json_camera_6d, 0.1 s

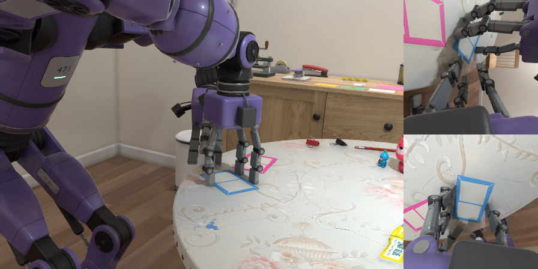R 55 80 804, -3 96 27, -88 10 -46, 75. L 7 38 873, -7 75 -66, -1 -66 -75, 28. Camera 1061, 3 -96 -27
{"right": {"position": [0.055, 0.080, 0.804], "rotation": [0.465, 0.255, -0.848, -0.885, 0.098, -0.455], "gripper": 0.075}, "left": {"position": [0.007, 0.038, 0.873], "rotation": [0.997, 0.050, -0.051, -0.005, -0.663, -0.749], "gripper": 0.028}}

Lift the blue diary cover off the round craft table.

{"right": {"position": [0.055, 0.078, 0.804], "rotation": [0.465, 0.256, -0.848, -0.885, 0.099, -0.455], "gripper": 0.073}, "left": {"position": [0.007, 0.038, 0.873], "rotation": [0.997, 0.050, -0.051, -0.005, -0.662, -0.749], "gripper": 0.028}}
